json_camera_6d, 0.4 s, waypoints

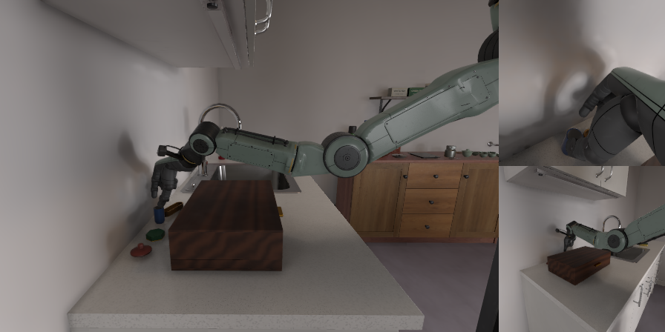R -276 95 779, -34 92 17, -58 -35 73, 25, tips 19 26 148, 20 87 150, 7 52 89, -13 48 80. Base. Camera 354, 0 -97 -23
{"arm": {"position": [-0.276, 0.095, 0.779], "rotation": [-0.739, -0.149, -0.657, -0.581, -0.352, 0.734], "gripper": 0.025, "thumb": [0.019, 0.026, 0.148], "index": [0.020, 0.087, 0.150], "middle": [0.007, 0.052, 0.089], "ring": [-0.013, 0.048, 0.080]}, "base": [0.000, 0.000, 0.000]}

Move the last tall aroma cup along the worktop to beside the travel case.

{"arm": {"position": [-0.274, 0.131, 0.790], "rotation": [-0.739, -0.149, -0.657, -0.581, -0.352, 0.734], "gripper": 0.025, "thumb": [0.020, 0.025, 0.148], "index": [0.020, 0.087, 0.150], "middle": [0.007, 0.052, 0.089], "ring": [-0.013, 0.048, 0.080]}, "base": [0.000, 0.000, 0.000]}
